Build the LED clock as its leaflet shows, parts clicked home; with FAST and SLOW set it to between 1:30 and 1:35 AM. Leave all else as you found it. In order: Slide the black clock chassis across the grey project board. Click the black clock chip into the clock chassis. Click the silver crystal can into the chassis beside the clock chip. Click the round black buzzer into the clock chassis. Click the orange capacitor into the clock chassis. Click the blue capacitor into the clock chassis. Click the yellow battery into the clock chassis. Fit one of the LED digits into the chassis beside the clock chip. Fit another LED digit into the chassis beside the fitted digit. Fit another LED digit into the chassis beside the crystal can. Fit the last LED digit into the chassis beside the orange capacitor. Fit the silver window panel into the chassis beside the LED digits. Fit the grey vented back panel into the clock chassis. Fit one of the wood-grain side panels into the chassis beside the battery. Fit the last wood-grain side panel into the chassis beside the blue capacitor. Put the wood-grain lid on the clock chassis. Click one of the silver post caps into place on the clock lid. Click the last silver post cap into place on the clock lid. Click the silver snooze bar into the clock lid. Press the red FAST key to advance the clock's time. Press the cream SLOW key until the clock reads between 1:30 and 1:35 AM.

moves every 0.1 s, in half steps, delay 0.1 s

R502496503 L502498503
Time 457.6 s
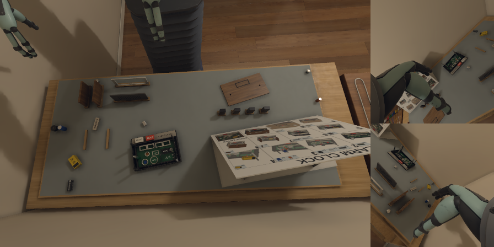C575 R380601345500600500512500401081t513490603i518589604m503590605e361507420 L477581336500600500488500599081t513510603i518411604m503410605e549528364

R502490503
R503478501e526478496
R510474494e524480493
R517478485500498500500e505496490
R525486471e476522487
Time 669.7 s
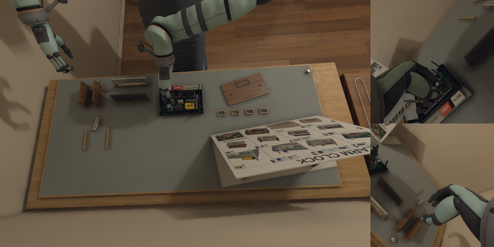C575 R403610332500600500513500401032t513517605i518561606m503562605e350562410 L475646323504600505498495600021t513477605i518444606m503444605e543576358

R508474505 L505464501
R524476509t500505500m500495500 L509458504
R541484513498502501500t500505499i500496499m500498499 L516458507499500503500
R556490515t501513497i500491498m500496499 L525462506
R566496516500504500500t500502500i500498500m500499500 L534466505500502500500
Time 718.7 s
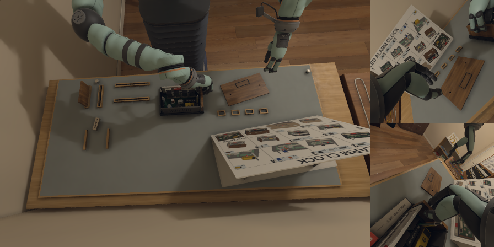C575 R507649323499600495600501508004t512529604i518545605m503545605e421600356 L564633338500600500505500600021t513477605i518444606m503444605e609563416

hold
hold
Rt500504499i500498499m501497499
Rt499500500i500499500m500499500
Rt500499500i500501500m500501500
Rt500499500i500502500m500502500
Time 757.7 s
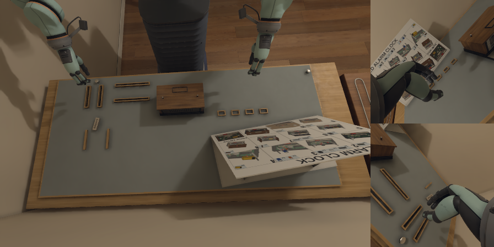C575 R404632332500600501513501401016t513525605i518554605m503554605e350569406 L553633337496600492505508600028t513481604i520440605m506440605e608568408

L601498520503504498500
L601498520503504498500
L600498519503502498500
L600502519503502498500
L599506520503504498500
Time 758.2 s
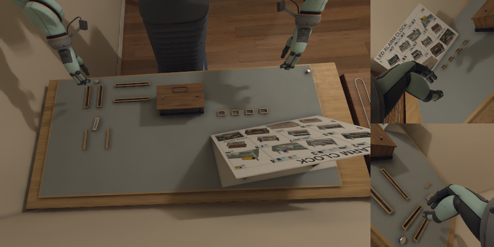C575 R404632332500600501513501401016t513525605i518554605m503554605e350569406 L581633342497600496508505600029t512482604i520440605m506440605e611561428

L593508518502504496500
L585512516502504496500
L575516515
L568520515502502499500
L558524514502502499500
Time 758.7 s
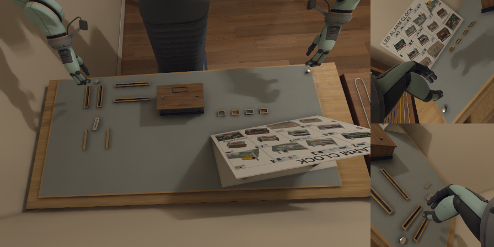C575 R404632332500600501513501401016t513525605i518554605m503554605e350569406 L605637346498600498511502599029t512482604i520440605m506440605e611559435

L548528510501502497500
L540534508502502496500
L533538508
L521540508502502499500
L512542504502504499500
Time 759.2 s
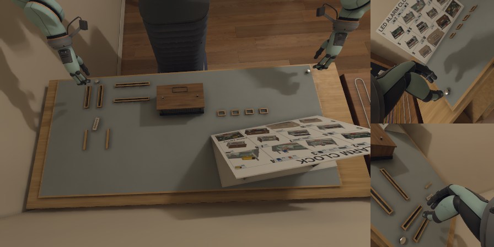C575 R404632332500600501513501401016t513525605i518554605m503554605e350569406 L617647348499600500513500599029t512482604i520440605m506440605e611562431

L507534503
L502524503
L499510503
hold
hold
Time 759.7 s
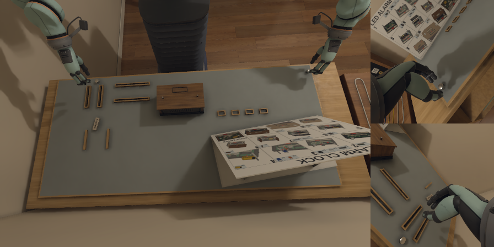C575 R404632332500600501513501401016t513525605i518554605m503554605e350569406 L618655349499600500514500599029t512482604i520440605m506440605e612566428

hold
hold
hold
hold
hold
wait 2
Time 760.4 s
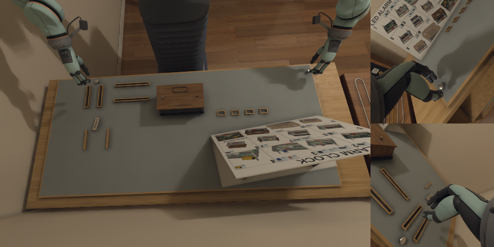C575 R404632332500600501513501401016t513525605i518554605m503554605e350569406 L618655349499600500514500599029t512482604i520440605m506440605e612566427

hold
L497496502
hold
hold
L499506498
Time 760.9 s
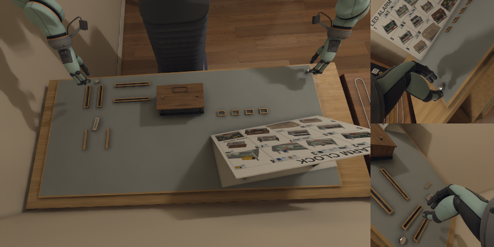C575 R404632332500600501513501401016t513525605i518554605m503554605e350569406 L618655349500600500514500599029t512482604i520440605m506440605e612566428

L500516496499500498500
L501520497
L500520500
L498514501
L500508500
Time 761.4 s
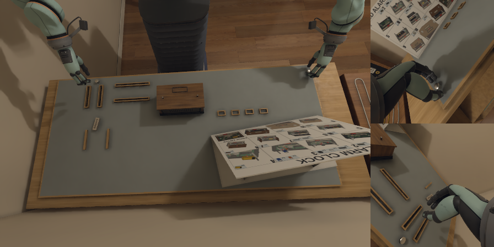C575 R404632331500600501513501401016t513525605i518554605m503554605e350569406 L618660348500600500514500599029t512482604i520440605m506440605e612568425

L498504501
L499500503
hold
Lt500497500i500503500m500503500
Lt500495500i500506500m500505500
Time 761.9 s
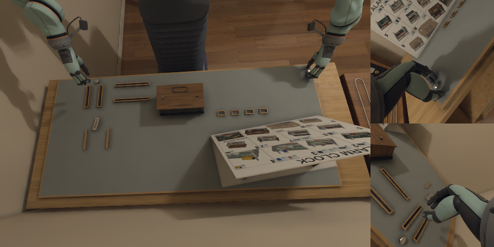C575 R404632332500600501513501401016t513525605i518554605m503554605e350569406 L618661348500600500514500599029t512482604i520440606m506440605e612569424

Lt500495500m500505500
Lt500495500i500506500m500505500
Lt500496500i500506500m500505500
Lt500496500i500506500m500505500
Lt500496500i500506500m500505500
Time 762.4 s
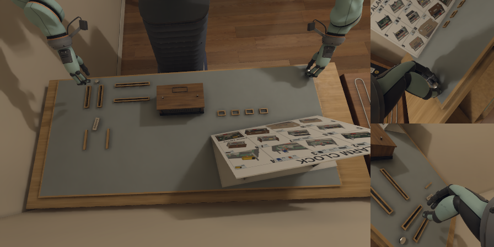C575 R404632332500600501513501401016t513525605i518554605m503554605e350569406 L618661348500600500514500599013t513475604i520449606m506448605e612569424

Lt500496500i500506500m500506500
Lt500499499i500504499m500501499
Lt500495498m500502498
Lt501490497i499504498m499503498
Li499503499
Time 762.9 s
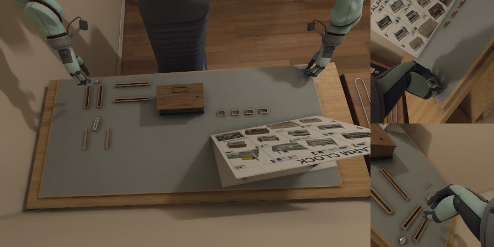C575 R404632332500600501513501401016t513525605i518554605m503554605e350569406 L618661348500600500514500599008t512473604i520453606m506451605e612569424

Lt501493498
Lm500503499
hold
Li499504498
hold
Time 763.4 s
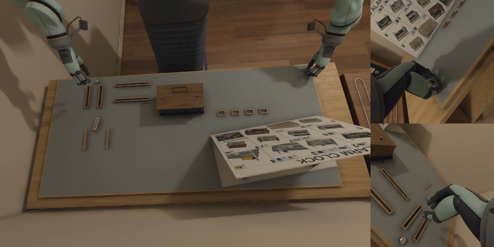C575 R404632332500600501513501401016t513525605i518554605m503554605e350569406 L618661348500600500514500599007t512472604i520453606m505451605e612569424

hold
L498486501
L498476501
L497466502500502500500
L494456501500504500500
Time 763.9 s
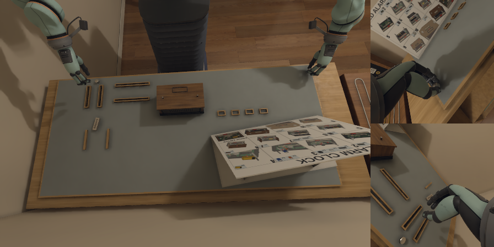C575 R404632332500600501513501401016t513525605i518554605m503554605e350569406 L618658348500600500514500599007t512472604i520453605m505451605e612568425

L487452498500506500500
L481450495500506500500
L470450493500508500500
L462452491500508500500
L453456489498508501500
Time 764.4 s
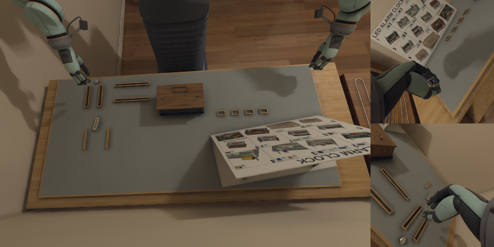C575 R404632332500600501513501401016t513525605i518554605m503554605e350569406 L612645346501600500521500598007t512472604i520453605m505451605e612563430

L451462488498508501500
L445468487501508502500t502492498i499505498m500504498
L437472485501510502500t502491498
L430474482500510500500
L426478482500510500500
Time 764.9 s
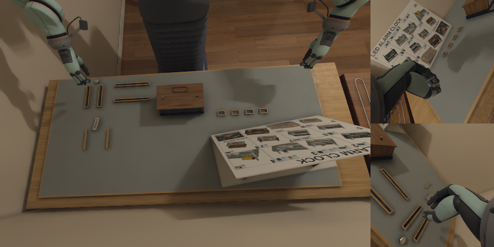C575 R404632332500600501513501401016t513525605i518554605m503554605e350569406 L595636341500600500529500596007t513472604i520453605m505451605e611562429

L419480479500512500500
L411482477498512501500
L407486477499512503500
L403488475501514502500e492508444
L402492473500514500500
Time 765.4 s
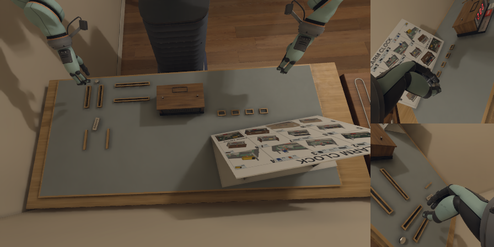C575 R404632332500600501513501401016t513525605i518554605m503554605e350569406 L573633335500600500539500592007t513472604i520453605m505451605e611564421

L400494474500514500500
L401496476498514501500
L400496474498514501500
L401498476500512500500
L403498475500512500500
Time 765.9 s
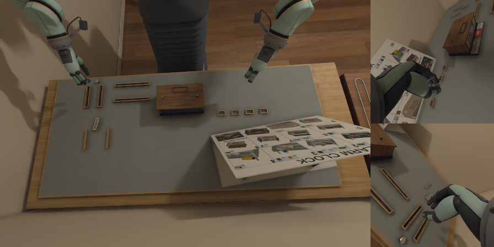C575 R404632332500600501513501401016t513525605i518554605m503554605e350569406 L545632327500600500551500586007t513472604i520453605m505451605e605568402

L402496473498514501500
L400496474498514501500e445508426
L403496475498514501500e441506430
L407496477498512501500
L416500481498512501500
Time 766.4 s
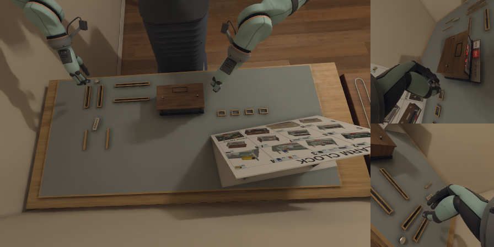C575 R404632331500600501513501401016t513525605i518554605m503554605e350569406 L515632318500600500562500578007t513472604i520453605m505451605e589571379

L430506482498510501500
L451516488498508501500
L470522493498506501500
L487522498
L498518501
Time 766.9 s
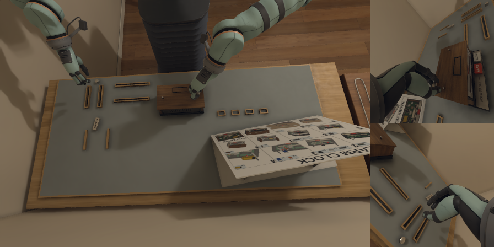C575 R403632331500600501513501401016t513525605i518554605m503554605e350569406 L503637315500600500568500574007t513472604i520453605m505451605e580575371

hold
L502500503
hold
hold
hold
hold
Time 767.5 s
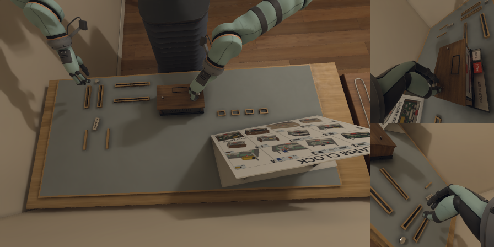C575 R403632332500600501513501401016t513525605i518554605m503554605e350569406 L502639315500600500568500574007t513472604i520453605m505451605e579577371

hold
hold
hold
L504498502
hold
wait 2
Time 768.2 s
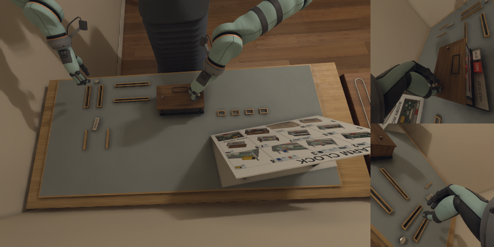C575 R404632332500600501513501401016t513525605i518554605m503554605e350569406 L503639315500600500568500574007t513472604i520453605m505451605e579577371

L499498505
L498500508
L500504507
L502504503
L502504503
L501502502
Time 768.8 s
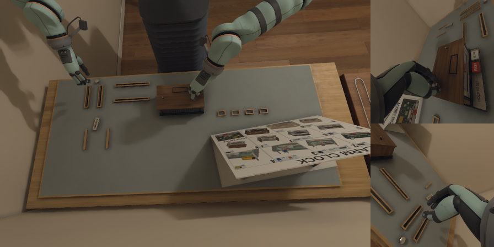C575 R404632332500600501513501401016t513525605i518554605m503554605e350569406 L502640316500600500568500574007t513472604i520453605m505451605e580578371

L501500502t500491497m500503499
L501500502
L502500503
L502500503
hold
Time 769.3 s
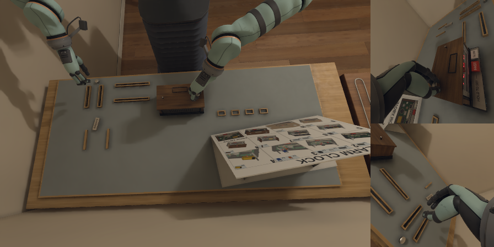C575 R404632332500600501513501401016t513525605i518554605m503554605e350569406 L503641316500600500568500574007t512471604i520453605m505451605e580579371

hold
hold
hold
hold
L501498502t503482493i497510496m499509496
L501502502t505470485i496516493m499515492
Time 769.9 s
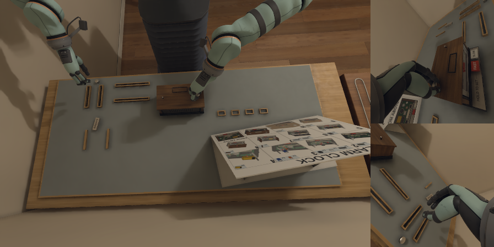C575 R404632332500600501513501401016t513525605i518554605m503554605e350569406 L503641316500600500568500574006t512471604i520453605m505451605e580579371

L502502503t507464478i496520490m499518489
L502502503t505472485i497515493m498514492
Lt502490497i498504498m499505498
Lt501502501i499499500m501499500
Lt498507502i500493502m503498500
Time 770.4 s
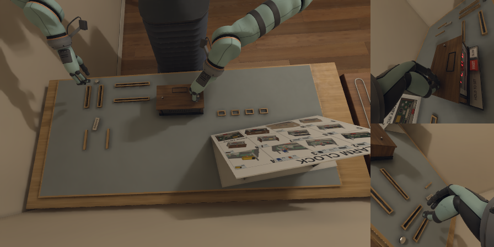C575 R404632332500600501513501401016t513525605i518554605m503554605e350569406 L503642316500600500568500574000t514465602i520458603m502450606e580579371

Lt499508502i501493502m502502499
Lt499506500i500491502m501502498
Lt500506500i501487502m502499498
Li501484502m501499498
Li500486501m501499499
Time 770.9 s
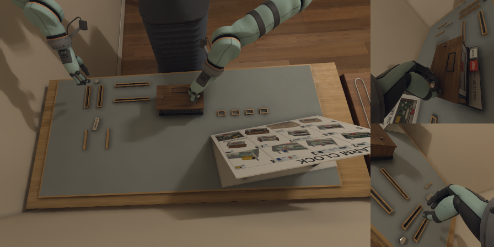C575 R404632332500600501513501401016t513525605i518554605m503554605e350569406 L503642316500600500568500574016t512475604i520449605m505445605e580579371

Li499495501
Li499501500
Lt500501501i500504500
L501496502
L501490502
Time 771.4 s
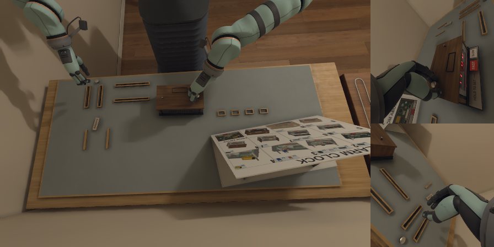C575 R404632332500600501513501401016t513525605i518554605m503554605e350569406 L503642316500600500568500574021t512478604i520443606m505444605e580579371

L501482502
L502476503496500505500t501500500
L499474503492500507500
L492482491491500508500
L486490481491500508500
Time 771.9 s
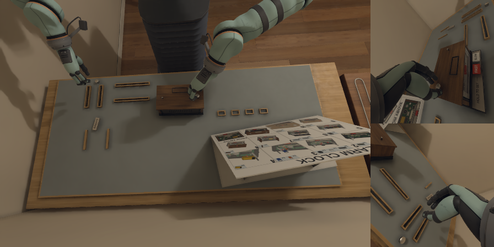C575 R404632332500600501513501401016t513525605i518554605m503554605e350569406 L502638315497600496567505574021t513478605i520444606m505444605e581578372

L489502486494500506500
L497508495
L501508502
L502508503
L502510503
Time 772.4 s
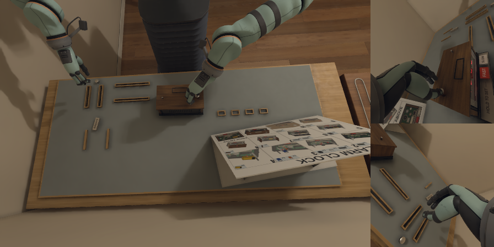C575 R404632332500600501513501401016t513525605i518554605m503554605e350569406 L500639312493599492567510573021t513477605i520444606m505444605e580580371

L501512502
L500514500
L502516499
hold
L503512501
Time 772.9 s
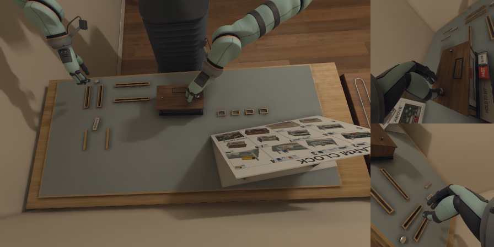C575 R404632332500600501513501401016t513525605i518554605m503554605e350569406 L500639313493599492567510573020t512476604i520444606m505444605e580581371

L503504501t501502501
L503494501t501503501
L501484502t501503501
L501474502
L500468504t500500499
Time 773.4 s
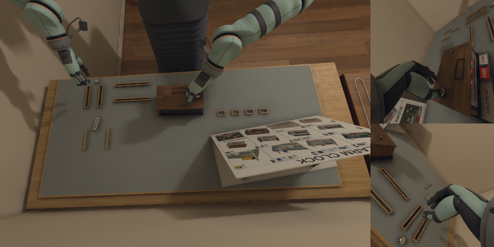C575 R403632331500600501513501401016t513525605i518554605m503554605e350569406 L500638312493600493567510573022t513478605i520444606m505444605e580580371

L501472506t500499500
L502484503
hold
hold
hold
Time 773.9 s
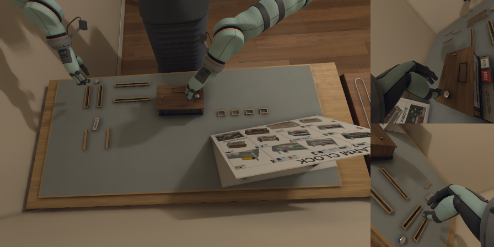C575 R404632332500600501513501401016t513525605i518554605m503554605e350569406 L500633313493599492567510573021t513478605i520444606m505444605e580577371

hold
hold
Rt500496501i501505502m500502501
Rt499485502i501517502m501511502 L501498502
Rt500474501i502527501m501524502
Rt500470498i502526498m502529500
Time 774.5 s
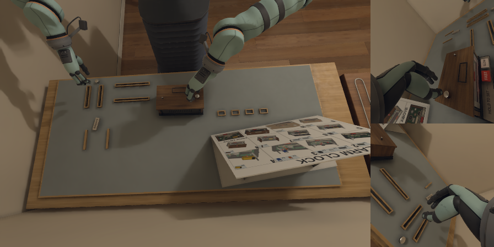C575 R404632332500600501513501401026t513520606i518560607m503557606e350569406 L500633313493599492567510573021t513478605i520444606m505444605e580577371

Rt501478496i501519496m502525498
Rt500488497
hold
hold
hold
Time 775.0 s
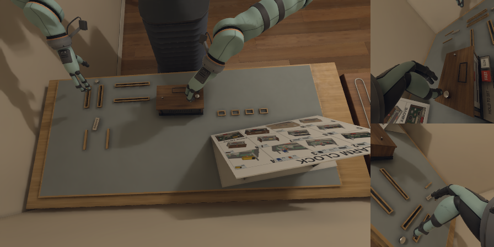C575 R404632332500600501513501401081t513490603i520585606m506589605e350569406 L500633313493599492567510573021t513478605i520444606m505444605e580577371

R500486504t500508501i500498500m500496500 L502484503
R498478508500502500500t500514501i500493500m500490500 L505472504500496500500
R489482521500506500500t500515501i501491500m500488500 L517470508500492500500
R480490533500510500500t500512500m500488500 L533476515502490499500
R480494536500510500500t500512500i500493499m500488500 L549482522502486499500
